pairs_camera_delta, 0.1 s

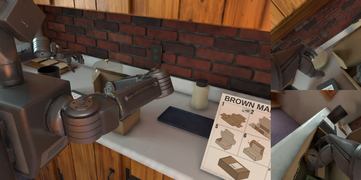R -174 126 1177, 0 89 46, -81 -27 52, 65, tips 12 1 104, 17 78 105, 3 78 106, -11 78 102, -23 78 91. L -280 -116 1154, 31 72 61, -49 68 -55, 54, tips 12 -6 105, 18 -72 106, 3 -73 106, -10 -73 102, -23 -75 91. Base. Camera 1589, 0 -89 -46

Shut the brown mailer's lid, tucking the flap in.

R: position x=+6 y=-37 z=-25 rotation rx=+0.2 ry=+0.0 rz=+0.6 grip=+7 thumb thumb_x=+0 thumb_y=-6 thumb_z=+0 index index_x=+0 index_y=+6 index_z=+0 middle middle_x=+0 middle_y=+5 middle_z=+0 ring ring_x=+0 ring_y=+6 ring_z=+0 little little_x=+0 little_y=+5 little_z=-2 | L: position x=+48 y=-10 z=-46 rotation rx=+0.5 ry=+0.2 rz=+7.3 thumb thumb_x=+0 thumb_y=+0 thumb_z=+0 index index_x=+0 index_y=+0 index_z=+0 middle middle_x=+0 middle_y=+0 middle_z=+0 ring ring_x=+0 ring_y=+0 ring_z=+0 little little_x=+0 little_y=+0 little_z=+0 | base forward=+0 left=+0 turn_left=+0.0
